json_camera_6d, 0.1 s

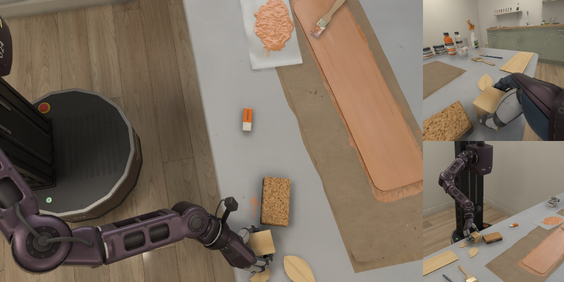R 111 228 841, 63 -2 78, 39 88 -29, 49, tips 12 9 105, 18 71 105, 3 70 105, -10 69 102, -23 70 92. Camera 1644, 0 -31 -95
{"arm": {"position": [0.111, 0.228, 0.841], "rotation": [0.675, -0.484, -0.557, 0.387, 0.875, -0.290], "gripper": 0.049, "thumb": [0.012, 0.009, 0.105], "index": [0.018, 0.071, 0.105], "middle": [0.003, 0.070, 0.105], "ring": [-0.010, 0.069, 0.102], "little": [-0.023, 0.070, 0.092]}}

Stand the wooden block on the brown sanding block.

{"arm": {"position": [0.112, 0.226, 0.834], "rotation": [0.675, -0.484, -0.557, 0.387, 0.875, -0.290], "gripper": 0.033, "thumb": [0.014, 0.024, 0.103], "index": [0.018, 0.069, 0.105], "middle": [0.003, 0.067, 0.104], "ring": [-0.010, 0.068, 0.102], "little": [-0.023, 0.071, 0.092]}}
